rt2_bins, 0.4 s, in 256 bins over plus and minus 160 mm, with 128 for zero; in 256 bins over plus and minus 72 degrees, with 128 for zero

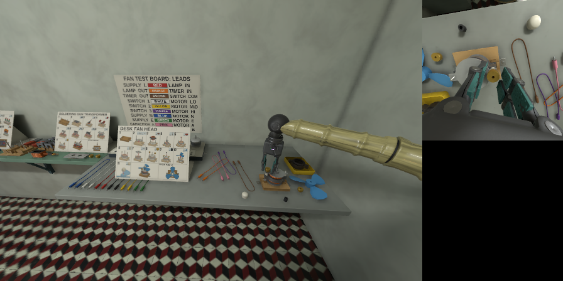R 722 -288 112, 0 0 -100, 47 88 0, 32. Base. Camera 142 0 558, 89 1 -46, 1 -100 0

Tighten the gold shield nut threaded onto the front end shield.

0 128 128 128 128 128 206 182 128 128 128
